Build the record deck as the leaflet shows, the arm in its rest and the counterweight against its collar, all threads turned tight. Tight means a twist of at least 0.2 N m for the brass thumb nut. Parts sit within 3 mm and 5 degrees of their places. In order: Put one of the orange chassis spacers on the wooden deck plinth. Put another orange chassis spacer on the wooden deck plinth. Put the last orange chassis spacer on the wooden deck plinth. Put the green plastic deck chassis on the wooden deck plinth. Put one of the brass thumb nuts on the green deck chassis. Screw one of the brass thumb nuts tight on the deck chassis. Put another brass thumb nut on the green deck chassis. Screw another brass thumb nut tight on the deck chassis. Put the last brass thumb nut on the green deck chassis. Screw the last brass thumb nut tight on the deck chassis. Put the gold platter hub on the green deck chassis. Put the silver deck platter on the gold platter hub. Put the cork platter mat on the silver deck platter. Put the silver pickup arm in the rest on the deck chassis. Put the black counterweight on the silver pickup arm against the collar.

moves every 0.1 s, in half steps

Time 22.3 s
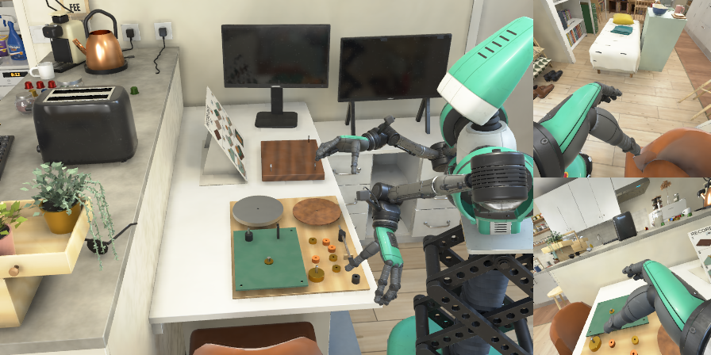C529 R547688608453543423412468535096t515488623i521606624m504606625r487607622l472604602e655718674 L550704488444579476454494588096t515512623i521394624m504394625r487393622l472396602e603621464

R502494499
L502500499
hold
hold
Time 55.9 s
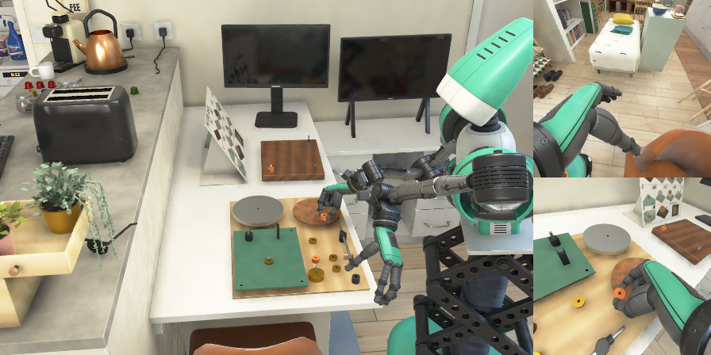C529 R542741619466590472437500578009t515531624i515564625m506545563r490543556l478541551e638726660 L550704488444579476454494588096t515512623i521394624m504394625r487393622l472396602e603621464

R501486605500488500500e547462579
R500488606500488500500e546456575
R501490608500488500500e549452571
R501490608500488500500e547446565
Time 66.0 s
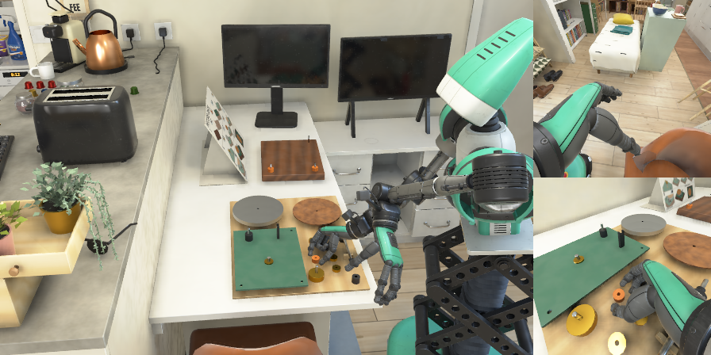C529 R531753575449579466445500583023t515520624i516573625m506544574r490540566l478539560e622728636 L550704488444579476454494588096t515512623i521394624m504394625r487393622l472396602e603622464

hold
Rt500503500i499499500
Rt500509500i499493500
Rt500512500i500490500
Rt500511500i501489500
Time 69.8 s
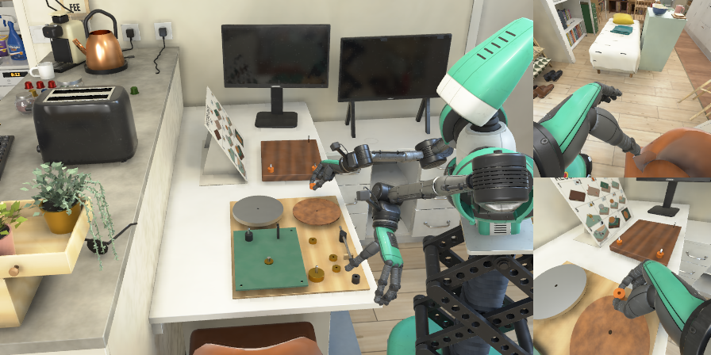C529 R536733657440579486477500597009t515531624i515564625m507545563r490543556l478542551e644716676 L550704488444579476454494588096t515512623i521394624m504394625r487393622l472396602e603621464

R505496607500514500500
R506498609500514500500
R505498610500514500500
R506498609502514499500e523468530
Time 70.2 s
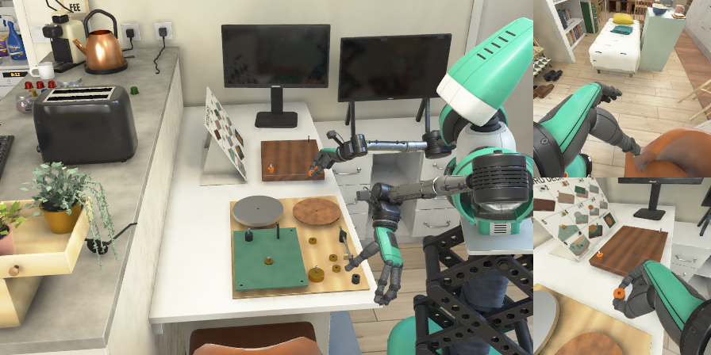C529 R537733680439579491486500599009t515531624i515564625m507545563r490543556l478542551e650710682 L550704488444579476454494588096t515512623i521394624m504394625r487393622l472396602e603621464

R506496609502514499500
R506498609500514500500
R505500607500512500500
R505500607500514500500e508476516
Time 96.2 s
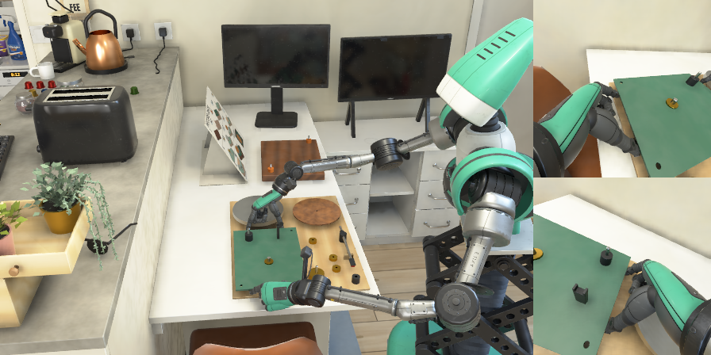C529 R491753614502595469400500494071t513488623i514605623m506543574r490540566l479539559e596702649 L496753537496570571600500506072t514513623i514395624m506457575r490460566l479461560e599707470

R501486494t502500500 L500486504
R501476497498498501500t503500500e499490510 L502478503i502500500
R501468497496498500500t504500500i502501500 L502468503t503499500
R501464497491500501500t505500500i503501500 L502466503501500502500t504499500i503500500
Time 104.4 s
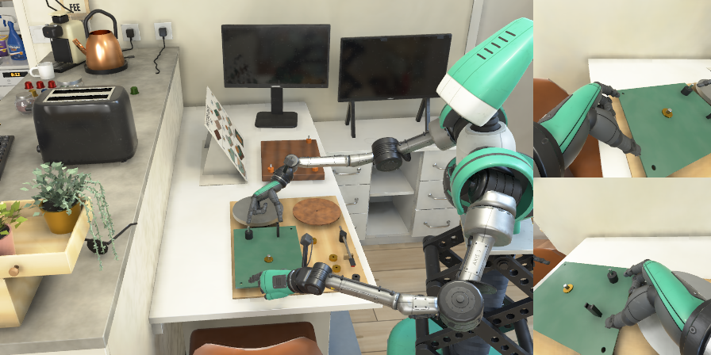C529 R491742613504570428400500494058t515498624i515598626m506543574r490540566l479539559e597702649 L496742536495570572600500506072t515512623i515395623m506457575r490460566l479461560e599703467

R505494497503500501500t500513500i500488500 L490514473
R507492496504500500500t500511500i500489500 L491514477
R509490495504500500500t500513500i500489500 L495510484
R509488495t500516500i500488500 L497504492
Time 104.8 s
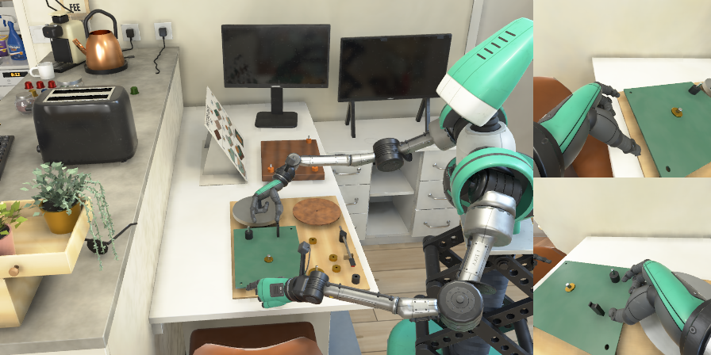C529 R493740612504572430400500494035t515514624i515584626m506543574r490540566l479539559e598703651 L494745531495570572600500506072t515512623i515395623m506457575r490460566l479461560e599703467

R510488494503500501500i500489500
R509488492506500501500t500503500i500488500
R509490492506500501500t500501500i500495500
R512488493504500500500t500501500i500495500
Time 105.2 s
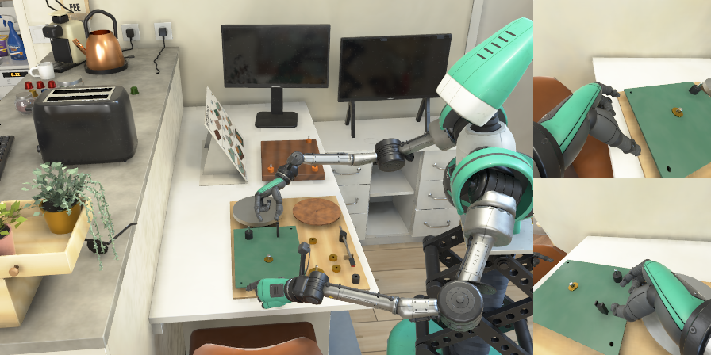C529 R494738611503574433400500495022t515521624i515573626m506543574r490540566l479539559e600705653 L494745531495570572600500506072t515512623i515395623m506457575r490460566l479461560e599703467

R514488492504498500500t501504499i501495499m500500499
R514486492507498500500t500501500i500498500m500501500
R514488492507500500500t500503499i500495499
R514490492506500501500t501508498i501491498m500500498r500500498l500500498
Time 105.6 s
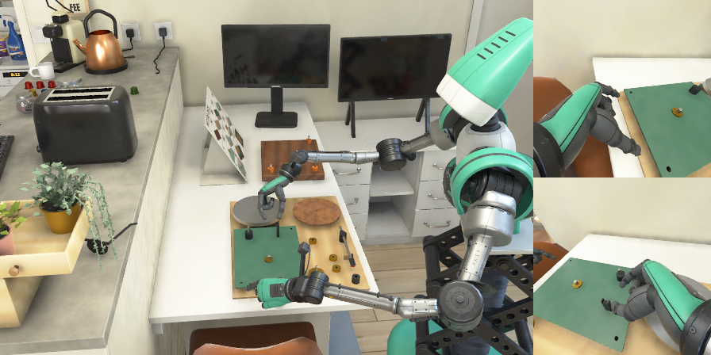C529 R497736609504577436400500494017t515524624i515569625m506544574r490540566l479539559e602706655 L494745531495570572600500506072t515512623i515395623m506457575r490460566l479461560e599703467

R513490490504500500500t500500501i500501500m500500501r501500500l500499500
R511490491504500500500t500498501m500500501r500500501l500500501
R512492493504500500500i499506501r500500501l500500501e506498513
R512494493504500500500
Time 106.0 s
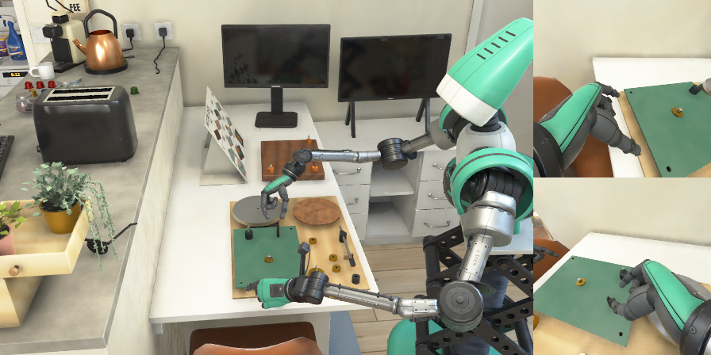C529 R500734607504579439400500494018t515524624i515570625m506544575r490540566l479539560e604706657 L494745531495570572600500506072t515512623i515395623m506457575r490460566l479461560e599703467

R509494492503500501500
R509496495503500501500
R507498496503500501500
R505498497
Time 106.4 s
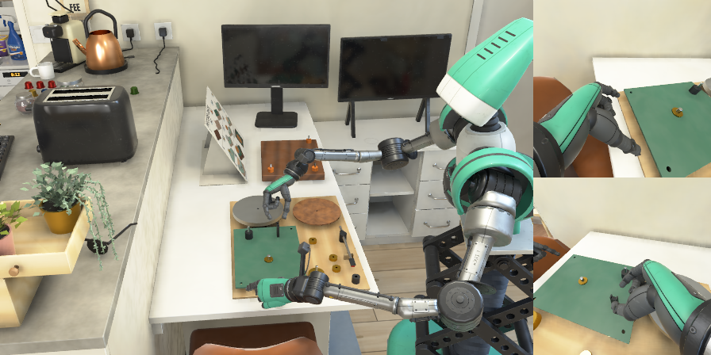C529 R501734606503581441400500495018t515524624i515570625m506544575r490540566l479539559e605706658 L494745531495570572600500506072t515512623i515395623m506457575r490460566l479461560e599703467

R505498497
hold
hold
hold
hold
hold
hold
hold
hold
hold
hold
hold
hold
R500500500
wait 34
R499506498 L500506504
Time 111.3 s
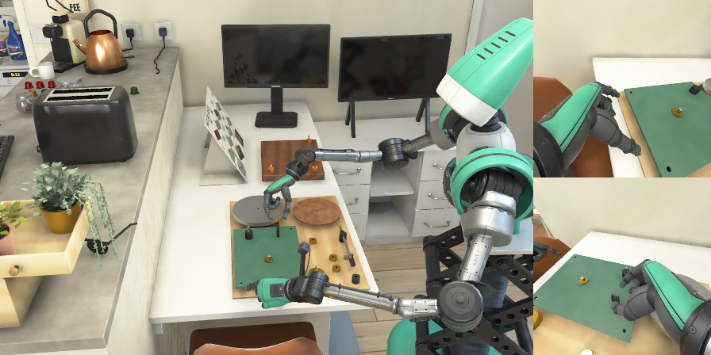C529 R502734606503581441400500494018t515524624i515570625m506544575r490540566l479539559e605707658 L494745531495570572600500506072t515512623i515395623m506457575r490460566l479461560e599703467

R501516497 L501514509
R501528494 L500522514
R500536493 L497526518
R499534491 L498524520
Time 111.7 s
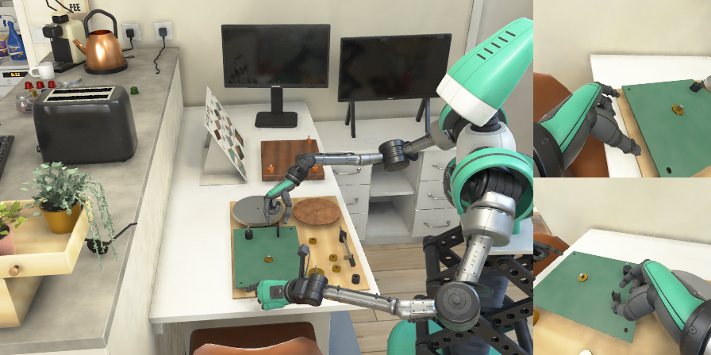C529 R501739605503580441400500494018t515524624i515570625m506544575r490540566l479539559e605708657 L494749534495570572600500506072t515512623i515395623m506457575r490460566l479461560e598706469

R500528493 L499520522
R501520494 L500516514
R502514496 L499510510
L500504504
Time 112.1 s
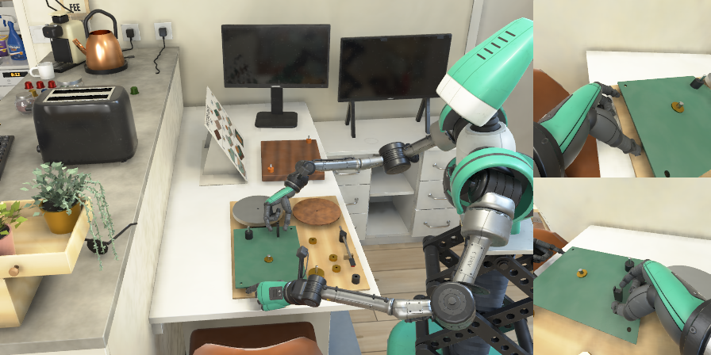C529 R502744603503581441400500494018t515524624i515570625m506544575r490540566l479539559e606710655 L493753537495570572600500506072t515512623i515395623m506457575r490460566l479461560e597708472

hold
hold
Rt500503500i500498500
Rt500505500i500496500
Rt500505500
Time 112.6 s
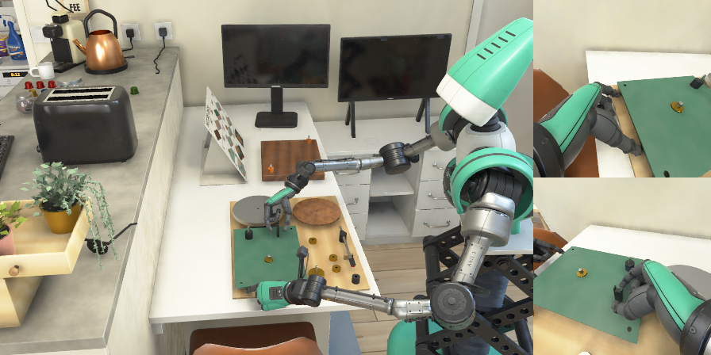C529 R502744603503581441400500494015t515526624i515569625m506544575r490540566l479539559e606710655 L493753538495570572600500506072t515512623i515395623m506457575r490460566l479461560e597708472

Rt500505500i500496500
Rt500504500i500496500
Rt500504500i500496500
Rt500504500i500496500
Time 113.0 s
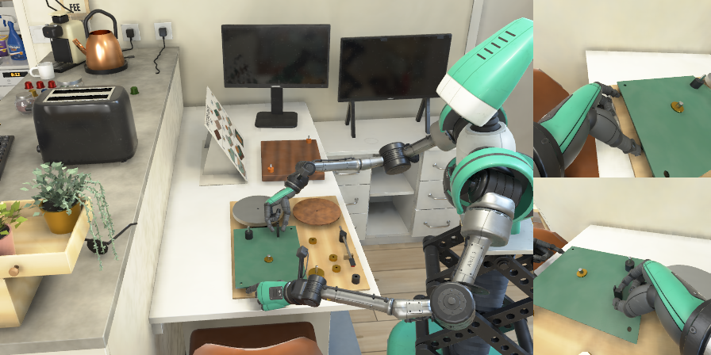C529 R502744603503581441400500494008t515531624i516564625m506544575r490540566l479539559e606710655 L493753538495570572600500506072t515512623i515395623m506457575r490460566l479461560e597708472

Rt500504500i500496500
Rt500504500i500496500
Rt499504500i500496500
Rt499504500i500495500
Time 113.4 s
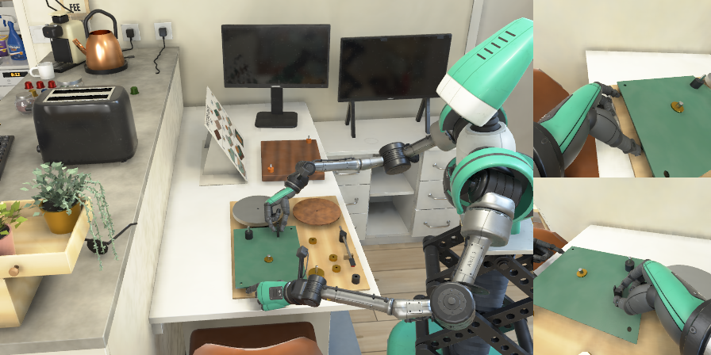C529 R502744603503581441400500494001t515536625i516560625m506544575r490540566l479539559e606710655 L493753538495570572600500506072t515512623i515395623m506457575r490460566l479461560e597708472

Ri501495500
Rt500499500i501495500
Rt501506498i501495498m500500499
Rt502519493i503483493m500500497r500500498l500500498
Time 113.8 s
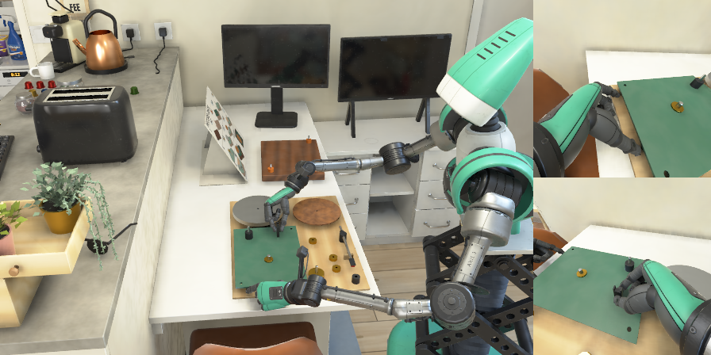C529 R502744603503581441400500494000t515537625i516556626m506544574r490540566l478539559e606710655 L493753538495570572600500506072t515513623i515395623m506457575r490460566l479461560e597708472

Rt503531486i505473486r500500497l501500497
Rt504534483i506470483m500500497
Rm500500497r500500497l501501497 L499500503
Rt504532484i506470483m500500497r500500497 L500500504
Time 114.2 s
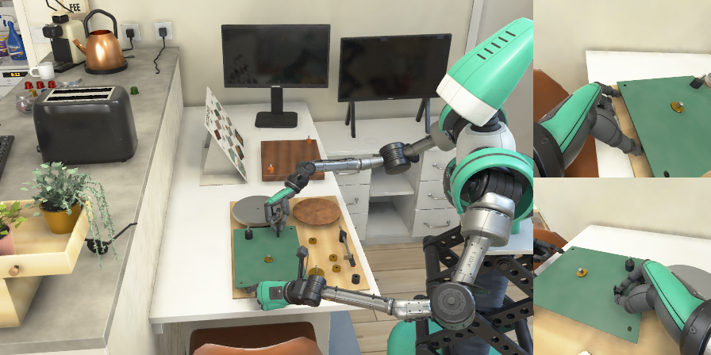C529 R502744603503581441400500494000t515539624i516555625m506544570r490540562l479540556e606710655 L493753538495570572600500506072t515513623i515395623m506457575r490460566l479461560e597708472

Rm500500497l500500498 L501498509
R500496500m500500497r500500497l500500498 L499496510e494496499
R500492500 L498492508
R499486498m500500497r500501497l500501498 L500486507
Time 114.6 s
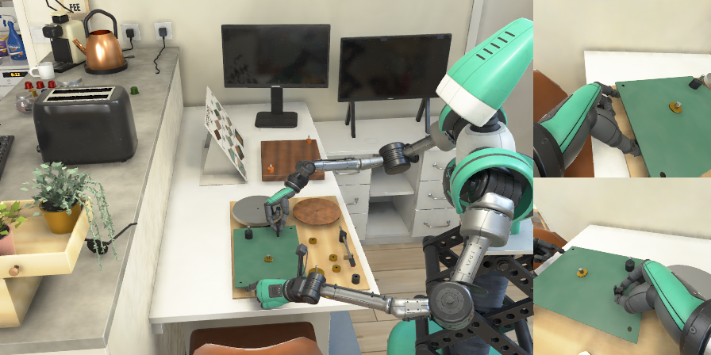C529 R501744604503581441400500495000t515539624i516555625m506544567r490540559l479540554e606710656 L493752539495570571600500506072t514513623i514395623m506457575r490460566l479461560e596708472

R499478498 L502480503
R502474496 L503474501
R502476496m500500497r499501498l500501498 L501476502
R502482499 L501482502t502499500i503500500
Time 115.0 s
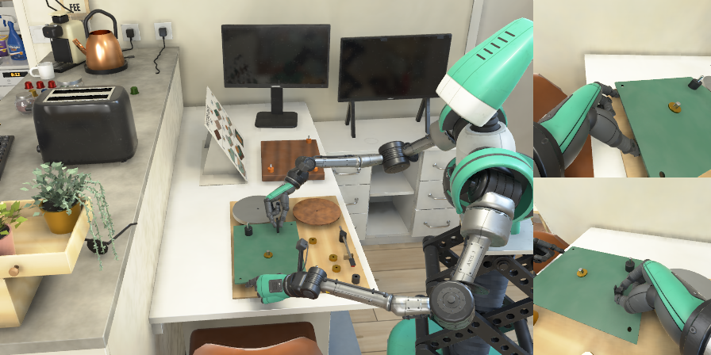C529 R501740603503581441400500495000t515539624i516555625m506544564r490541557l478541552e605709656 L493748540495570571600500506072t514513623i514394623m506457575r490460566l479461560e596706471

R502488499
Rt505532484m500501499r500502499 Li503501500
R501496497 Li503502501
Lt502500500i503504502
R501496497 Li503507503
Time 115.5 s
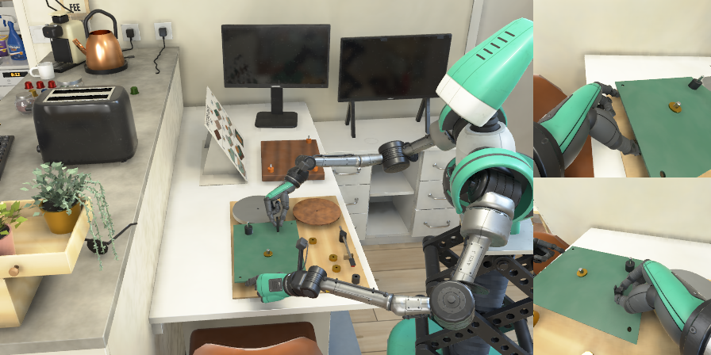C529 R501739604503581441400500495000t515539624i516555625m506545563r490543556l478542551e605709656 L493748540495570571600500506071t515512623i515395623m506457575r490460566l479461560e596706471

Li502508503
Li502509503
Lt501499500i502508502
Lt501497500i503507502
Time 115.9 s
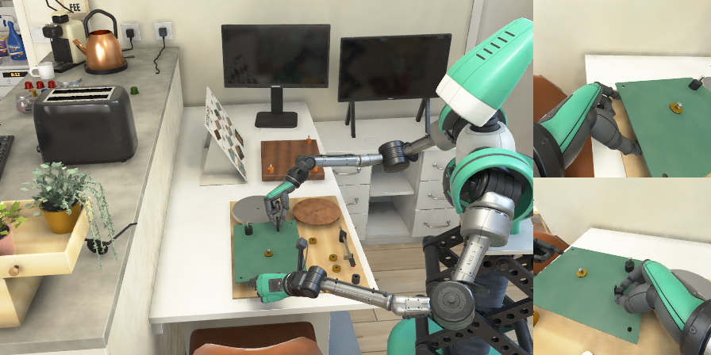C529 R501739604503581441400500495000t515539624i516555625m506545563r490543556l478542551e605709657 L493748539495570571600500507067t516511623i515402625m506457575r490460566l479461560e596706471

Lt501496500
Lt501497501i503504501
hold
Lt503500500
Lt501499500i502504501
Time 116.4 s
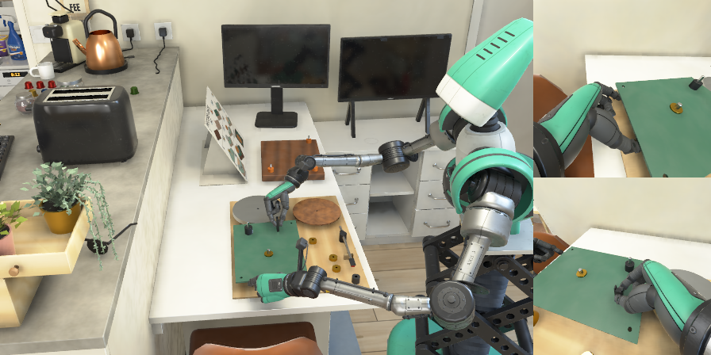C529 R501739604503581441400500495000t515539624i516555625m506545563r490543556l478542551e605709657 L493748539495570571600500507064t517509623i515403626m506457575r490460566l479461560e596706471

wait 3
Li502504501
hold
hold
Lt500500499
hold
hold
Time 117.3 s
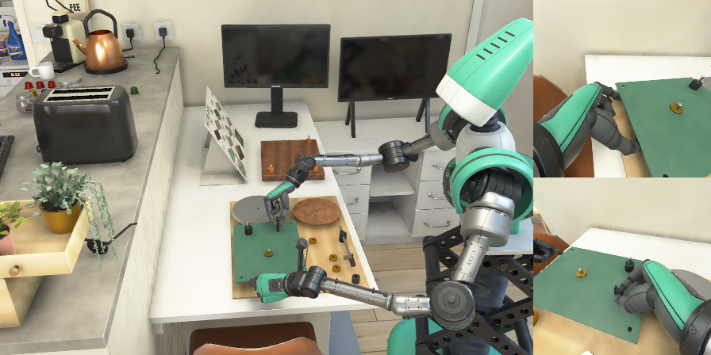C529 R501739604503581441400500495000t515539624i516555625m506545563r490543556l478542551e605709657 L493748539495570571600500507063t516508622i515404626m506457575r490460566l479461560e596706471

Lt501502501
Lt499504501
hold
Li503503501
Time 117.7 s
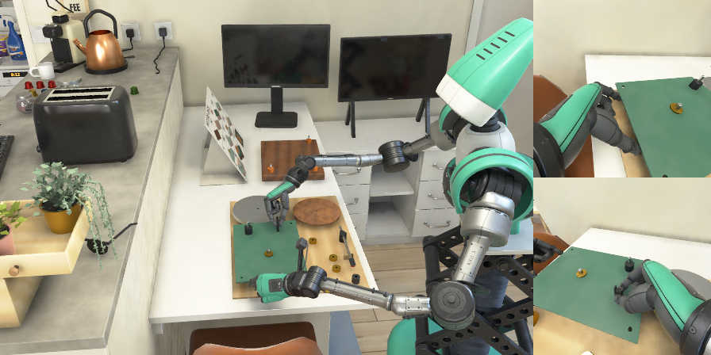C529 R501739604503581441400500495000t515539624i516555625m506545563r490543556l478542551e605709657 L493748539495570571600500507067t515512623i515404626m506457575r490460566l479461560e596706471

Lt500501500
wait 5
Li502502501
hold
hold
hold
Li502502500
Li502501500
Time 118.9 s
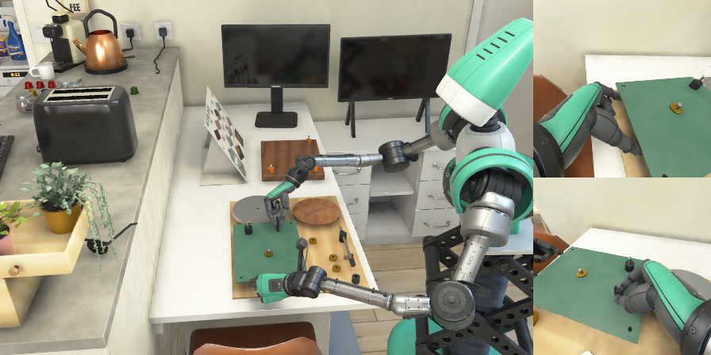C529 R501739604503581441400500495000t515539624i516555625m506545563r490543556l478542551e605709657 L493748539495570571600500507067t515512623i515403626m506457575r490460566l479461560e596706471

Rt506532484
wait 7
Li502503501
hold
hold
Li503503501
hold
hold
hold
hold
Li502503501
hold
hold
hold
hold
hold
Li502502500
R502494496 L502496503
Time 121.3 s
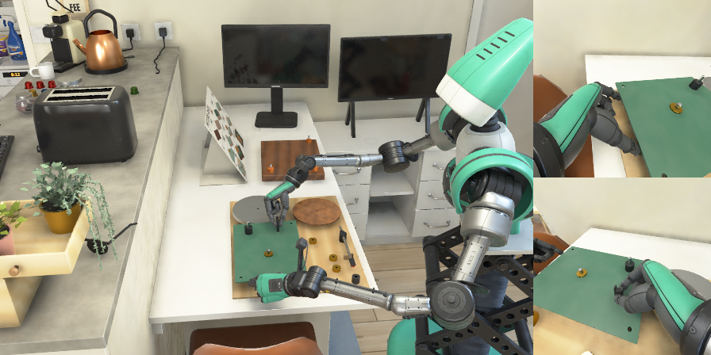C529 R501739604503581441400500495000t515539624i516555625m506545563r490543556l478542551e605709657 L493748539495570571600500507068t515512623i516403626m506457575r490460566l479461560e596706471

R505490497 L505490504
R512484500501500502500 L511484507i502502501
R525472506 L522472512501504502500i502503501
R538462512500502500500 L531464516
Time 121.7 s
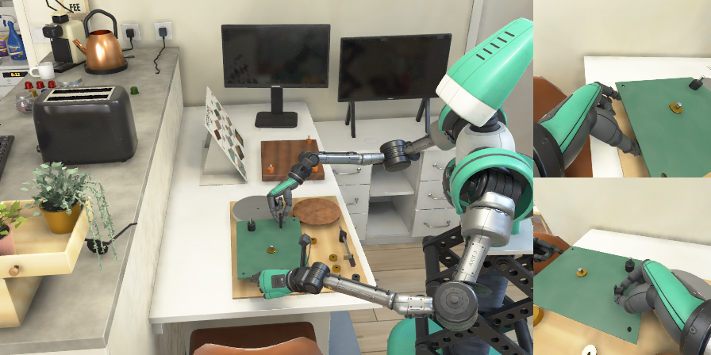C529 R505735605503581442400500495000t515539624i516555625m506545563r490543556l478542551e607709659 L496744541496569572600500506068t515512623i515402626m506457575r490460566l479461560e597705469

R550458516500502500500 L541458521501504502500i502504501
R558460518500502500500 L551460525499506503500i502504501
R563464522498502501500e549500549 L557464528
R567470525499502503500 L560472529501506502500
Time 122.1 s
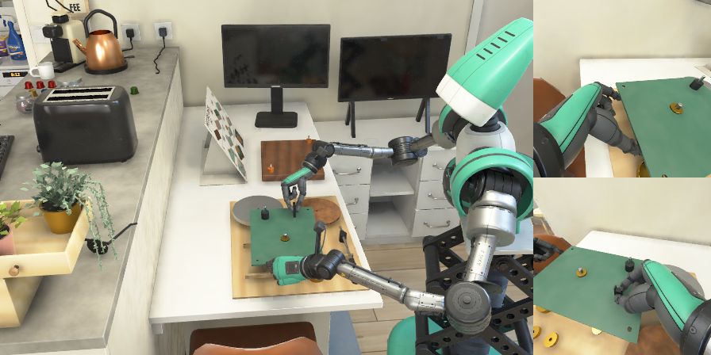C529 R515729609501581442400499497000t515539624i516555625m506545563r490543556l478542551e616710668 L505737545496570571600501504067t515512623i515404626m506457575r490460566l479461560e602702464

R570476525501502502500 L563476529
R571482524500502500500 L564480531501506502500i502503501
R571486524500502500500 L564486531
R570488525500502500500 L563490529501506502500
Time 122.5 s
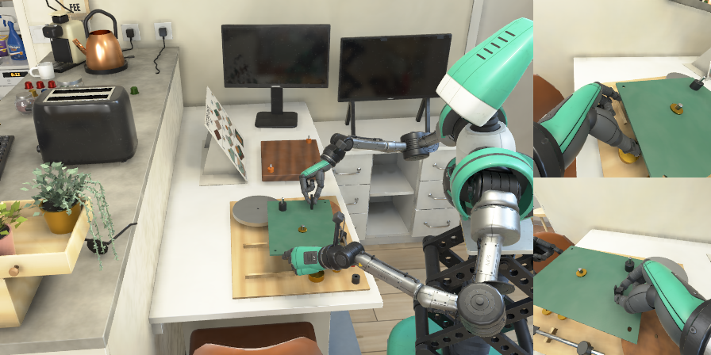C529 R532725615498582442400498500000t515539624i516555625m506545563r490543556l478542551e629709677 L520734551498569572600502501067t515512623i516404626m506457575r490460566l479461560e607700460

R564490524498502501500 L559492527
R554494519498502501500 L550494523
R538496512 L534496517
R522496505 L521496511501504502500i502501500
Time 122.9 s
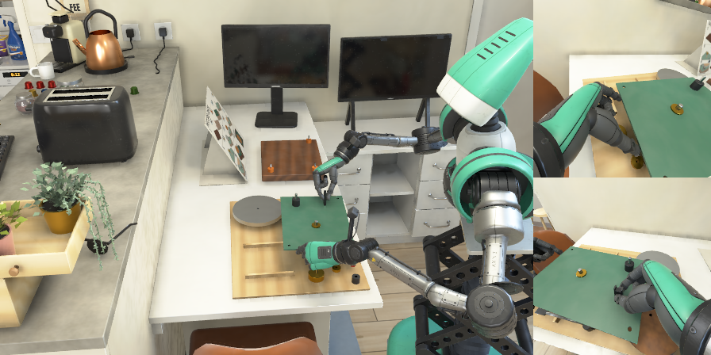C529 R541724618497582442400497502000t515539624i516555625m506545563r490543556l478542551e640707684 L528733555499569572600502500067t515512623i516405626m506457575r490460566l479461560e612700459

R510496501 L509498506
Li502500500
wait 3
Rt507532484
Li501502501
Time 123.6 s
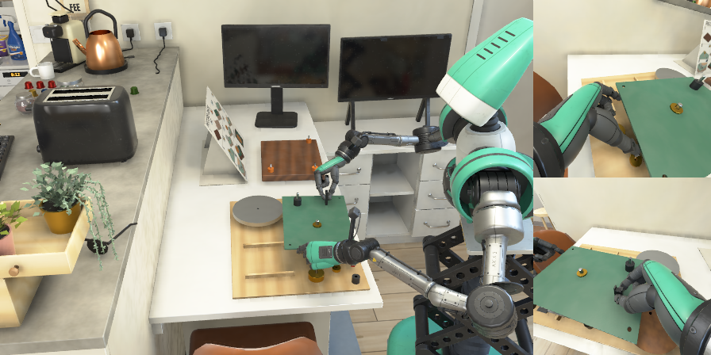C529 R542724618497581442400498502000t515539624i516555625m506545563r490543556l478542551e641706684 L529733556499569572600502499067t515512623i516404626m506457575r490460566l479461560e612700458

R500498500500500500500
B501497500
B503491500
L502496503 B505484500
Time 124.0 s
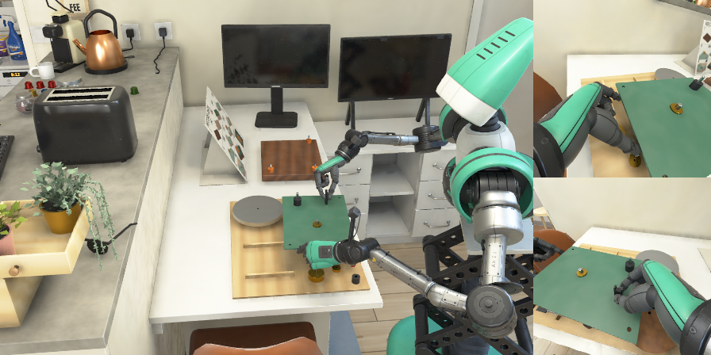C529 R542724619497582442400498501000t516539624i516555625m506545563r490543556l478542551e641706686 L529733557499569573600502499067t515512623i515404626m506457575r490460566l479461560e612700460

Li502501500 B507477500
B509470500
R501498502 B511463500
Li502500500 B513457500
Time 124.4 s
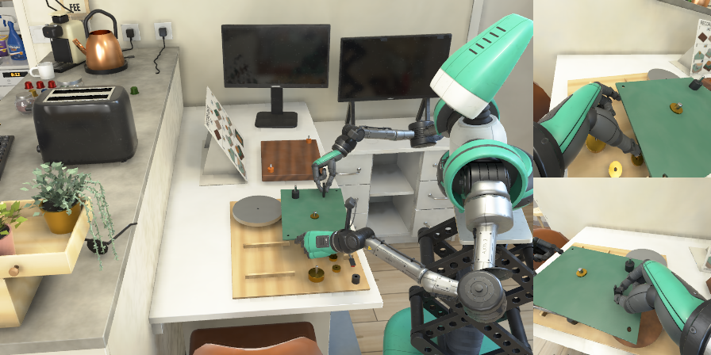C529 R541724633497582442400498502000t516539624i516555625m506545563r490543556l478542551e640706699 L528733570499569572600502499067t515512623i515403626m506457575r490460566l479461560e611700473

B515452500
Li503501501 B517447500
B518442500
B519438500
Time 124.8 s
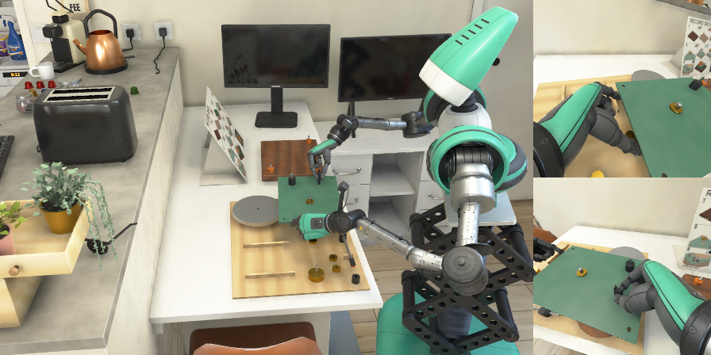C529 R539724656497582442400498502000t516539624i516555625m506545563r490543556l478542551e638706722 L526733593499569572600502499068t515512623i516402626m506457575r490460566l479461560e609700496

Li502503501 B520435500
B521432500
B521430500
Li502501500 B521430500
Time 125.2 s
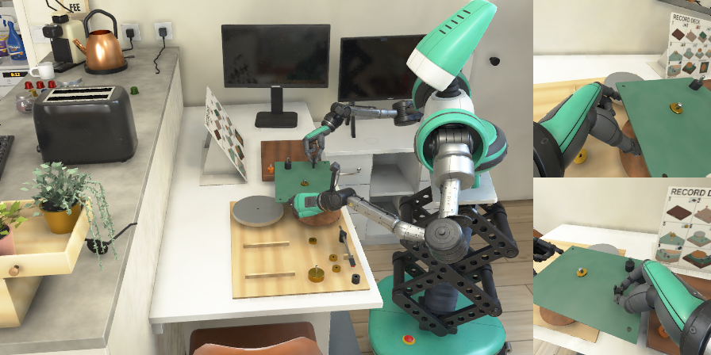C529 R537724682497582442400498502000t516539624i516555625m506545563r490543556l478542551e636706752 L524733619499569572600502499068t515512623i516402626m506457575r490460566l479461560e607700526

B522430501
B522430501
B521431500
B520433500
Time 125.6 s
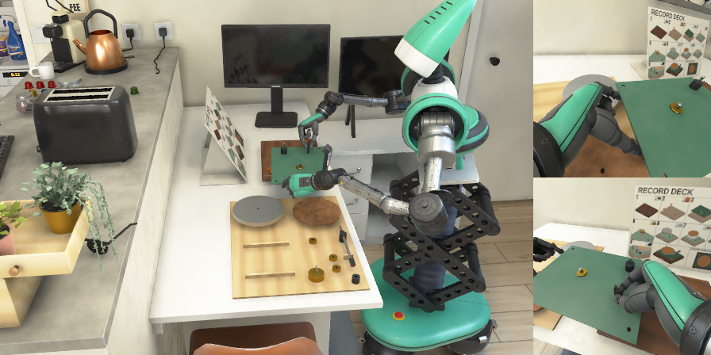C529 R534724717498581442400498501000t516539624i516555625m506545563r490543556l478542551e633706783 L521733654499569572600502499068t515512623i516402626m506457575r490460566l479461560e605700557

B520436500
B519440500
Li501502501 B517444500
B515449500
